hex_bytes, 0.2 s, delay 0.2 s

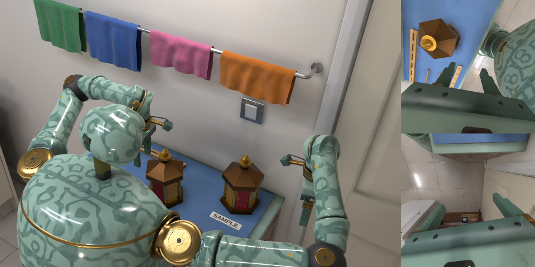R 333 845 799, 1 100 0, 33 0 94, 110. L -152 829 981, 1 100 1, -36 1 -93, 58. Base. Camera 1119, 2 60 80, 100 -4 0

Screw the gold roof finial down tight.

done
